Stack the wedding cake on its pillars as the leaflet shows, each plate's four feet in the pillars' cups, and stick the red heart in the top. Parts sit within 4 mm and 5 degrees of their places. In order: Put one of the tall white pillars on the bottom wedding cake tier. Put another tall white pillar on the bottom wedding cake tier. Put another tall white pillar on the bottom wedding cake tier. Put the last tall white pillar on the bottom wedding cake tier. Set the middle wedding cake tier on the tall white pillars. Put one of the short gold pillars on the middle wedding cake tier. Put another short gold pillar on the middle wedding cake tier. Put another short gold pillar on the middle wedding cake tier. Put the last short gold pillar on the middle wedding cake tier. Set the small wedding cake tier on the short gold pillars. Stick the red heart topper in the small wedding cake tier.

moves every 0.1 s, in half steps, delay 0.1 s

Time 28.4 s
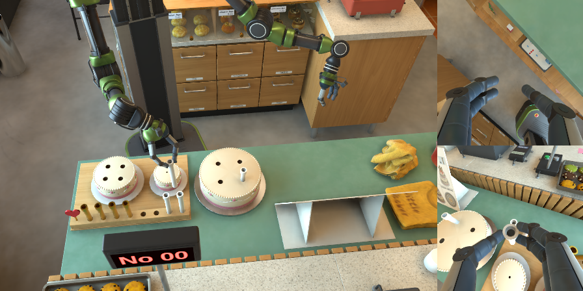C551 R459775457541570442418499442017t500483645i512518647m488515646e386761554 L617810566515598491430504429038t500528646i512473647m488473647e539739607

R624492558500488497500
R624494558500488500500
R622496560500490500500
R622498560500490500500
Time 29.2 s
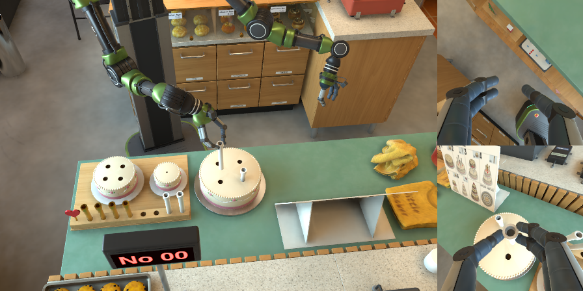C551 R499775476547570447425500433017t500483645i512518646m488515646e401757554 L617810566515598491430504429038t500528646i512473647m488473647e539739607

R581514552500494500500
R557516537
R531512522
R510508510t500505498i500494498m500497499
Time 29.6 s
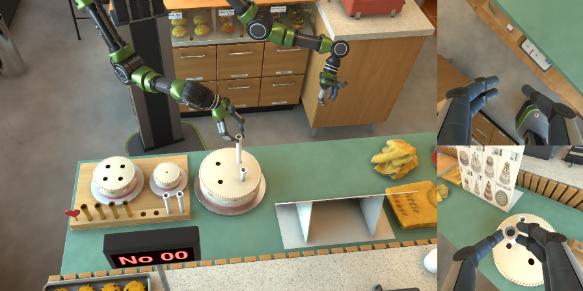C551 R515777484549570448428500431016t500483645i512518646m488515646e408754554 L617810566515598491430504429038t500528646i512473647m488473647e538739607

hold
hold
hold
R496500505502500501500
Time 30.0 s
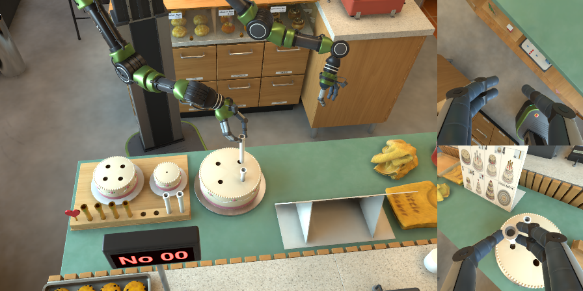C551 R517778485549570448428500431017t500483645i512518646m488515646e409754555 L617810565515598491430504429038t500528646i512473647m488473647e538739607

R495506506505500504500
R495512506506500505500
R495520506508500506500
R495526506
